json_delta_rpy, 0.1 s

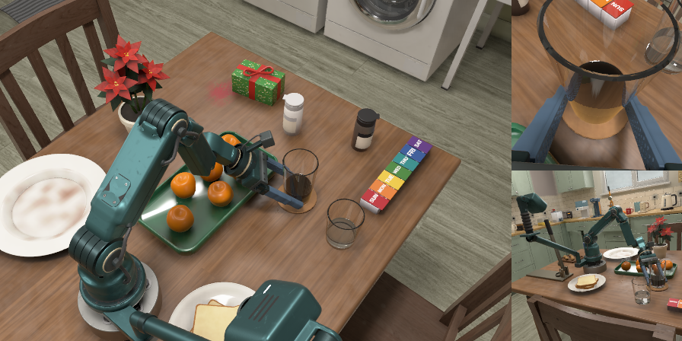R 408 -107 25, 50 -58 -64, -76 -65 0, 62. Camera -170 -455 917, 49 39 -78, 63 -78 0

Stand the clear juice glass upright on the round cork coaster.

{"arm": {"grip": 1.00}}
